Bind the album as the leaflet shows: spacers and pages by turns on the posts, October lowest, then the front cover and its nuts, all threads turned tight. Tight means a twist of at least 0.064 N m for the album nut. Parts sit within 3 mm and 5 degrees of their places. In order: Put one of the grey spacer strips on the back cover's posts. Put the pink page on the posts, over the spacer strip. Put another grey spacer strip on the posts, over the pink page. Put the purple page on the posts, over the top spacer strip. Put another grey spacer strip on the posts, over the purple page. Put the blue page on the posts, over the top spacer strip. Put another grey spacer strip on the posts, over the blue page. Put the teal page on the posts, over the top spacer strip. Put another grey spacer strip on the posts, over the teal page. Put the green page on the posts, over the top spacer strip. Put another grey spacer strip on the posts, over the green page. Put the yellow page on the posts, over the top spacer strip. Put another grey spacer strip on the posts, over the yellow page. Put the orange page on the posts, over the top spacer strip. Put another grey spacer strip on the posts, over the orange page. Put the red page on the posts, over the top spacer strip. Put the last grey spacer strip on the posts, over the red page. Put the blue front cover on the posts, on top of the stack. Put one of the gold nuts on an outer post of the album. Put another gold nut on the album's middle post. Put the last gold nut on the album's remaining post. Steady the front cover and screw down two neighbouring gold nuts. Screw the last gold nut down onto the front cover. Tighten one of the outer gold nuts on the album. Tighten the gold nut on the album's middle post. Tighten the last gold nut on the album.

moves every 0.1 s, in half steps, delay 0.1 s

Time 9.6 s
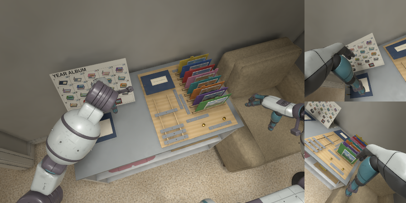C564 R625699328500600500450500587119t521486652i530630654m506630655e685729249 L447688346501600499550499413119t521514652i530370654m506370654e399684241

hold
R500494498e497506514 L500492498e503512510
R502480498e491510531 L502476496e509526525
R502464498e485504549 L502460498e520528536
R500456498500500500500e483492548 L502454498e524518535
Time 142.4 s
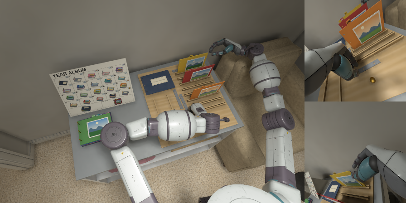C564 R598729453409531472470499595013t521541653i530574654m506575654e665728331 L563759350500600500530500405012t522458653i530426655m506425654e458697303

R460512487502500501500e515514492 L500520500
R470508489 L500510500e500500500
R481506493 Le498496499
R490504497
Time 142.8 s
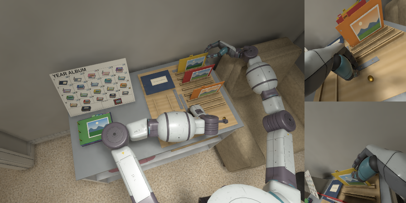C564 R590731450409531472470498595013t521541653i530574654m506575654e668731330 L563763349500600500530500405012t522458653i530426655m506425654e458700303

hold
hold
hold
Ri500499500m500499500 Lt500499500i500502500m500501500
Rt500504500i500496500m500496500 Lt500495500i500505500m500505500
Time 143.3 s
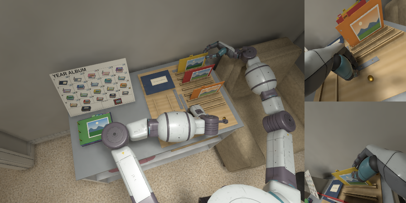C564 R589732450409531472470498595013t521541653i530574654m506575654e668731330 L563763349500600500530500405012t522458653i530426655m506426654e458699303

Li500505500
Ri500496500m500496500 Lt500495500i500506500m500505500
Rt500503500i500495500m500496500 Lt500495500i500506500m500505500
Rt500503500m500496500 Lt500495500m499500500
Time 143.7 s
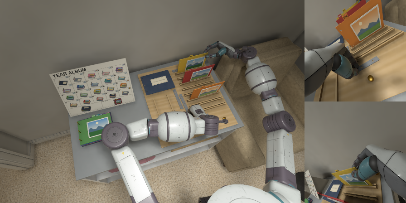C564 R589732450409531472470498595005t521545653i530570655m506570654e668731330 L563763349500600500530500405003t522454653i530431655m506430655e458699303

Rt500503500i500495500m500495500 Lt500495500m500499500
Rt500503499i500497499m500499500 Lt500497499i500503499m500502499
Rt501512496i500492497m500498499 Lt501493497i500505498m500504499
Rt502521492i500487494m501496497 Lt501489496i500508497m500506498
Rt503523491i499485493m501494496 Lt501489496
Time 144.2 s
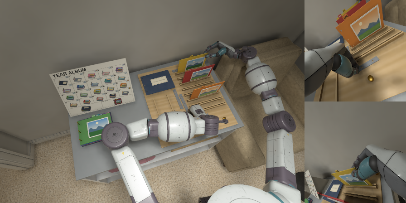C564 R589732450409531472470498595000t521547653i530567655m506567654e668731330 L563763349500600500530500405000t521452654i530435655m506431655e459699303

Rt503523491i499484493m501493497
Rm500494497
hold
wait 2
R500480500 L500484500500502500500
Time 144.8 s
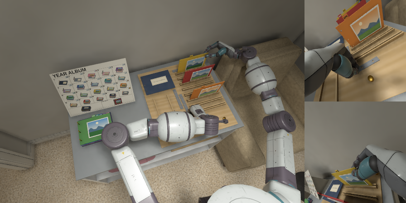C564 R589732450409531472470498595000t522548652i530566654m506566653e668731329 L563763349500600500531500405000t521452653i530436655m505431655e459699303

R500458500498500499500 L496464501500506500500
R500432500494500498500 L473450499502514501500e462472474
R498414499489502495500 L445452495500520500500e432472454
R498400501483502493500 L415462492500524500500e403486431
